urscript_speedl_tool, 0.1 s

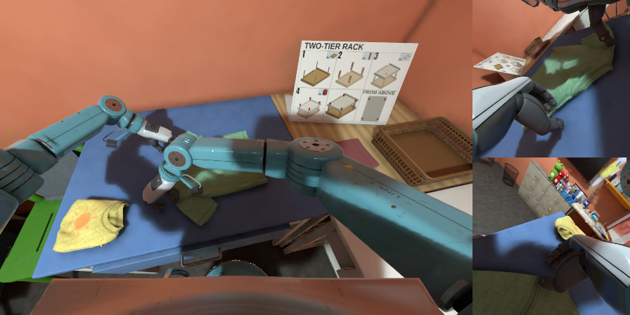R -212 516 190, 1 100 0, -93 1 -38, 29, tips 15 25 124, 21 69 125, 4 69 125. L -246 515 391, 10 99 1, -99 10 -3, 28, tips 15 -25 124, 21 -69 125, 4 -69 125. Base. Head 0 55. Camera 1315, 0 82 57, 100 0 0

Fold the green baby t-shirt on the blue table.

speedl(in_tool([-0.001, 0.058, -0.006, -0.14, -0.05, 0.00]), a=5) # right
rq_move(176) # right
set_thumb([0.000, 0.000, 0.000]) # right
set_index([0.000, 0.000, 0.000]) # right
set_middle([0.000, 0.000, 0.000]) # right
speedl(in_tool([0.001, 0.054, -0.011, -0.16, 0.08, -0.01]), a=5) # left
rq_move(178) # left
set_thumb([0.000, 0.000, 0.000]) # left
set_index([0.000, 0.000, 0.000]) # left
set_middle([0.000, 0.000, 0.000]) # left
set_base([0.000, 0.000, 0.00])
set_head([0.00, 0.00])
